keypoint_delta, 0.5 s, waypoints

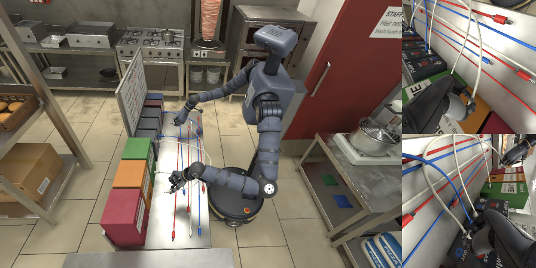R -130 906 1030, -67 72 17, -8 16 -98, 2, tips 16 34 124, 16 58 125, 7 45 63, -10 43 56, -22 42 51. L -98 885 486, -62 63 -47, 15 -49 -86, 2, tips 17 -35 123, 16 -60 125, 7 -45 62, -10 -43 56, -22 -42 51. Base. Camera 1002, 4 70 72, 100 -6 0

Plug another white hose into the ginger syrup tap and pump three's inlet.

R443542502494505451498498459t503529487i506471485m500500500r500500500l500500500 L450528480486514537491506532t501475489i506528486m500500500r500500500l500500500 B500500500
